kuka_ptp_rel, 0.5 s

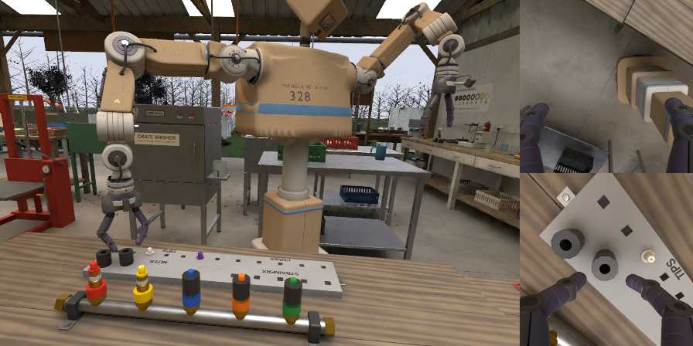R joints 12 93 -74 91 -28 2 -15, 124 -606 921, 0 1 -100, -26 96 1, 44, tips 0 -31 146, 0 30 147. L joints -16 144 19 125 -51 36 -114, 303 359 1261, 0 0 -100, 0 -100 0, 126, tips 0 75 146, 0 -74 147. Torso joints 701. Base. Camera 848 -580 1275, -87 44 -23, 44 90 4

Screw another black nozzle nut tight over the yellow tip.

R: PTP_REL {A1 -0.69, A2 -0.58, A3 -0.54, A4 -1.14, A5 1.10, A6 0.54, A7 -4.48}
R: GRIP(44.1)
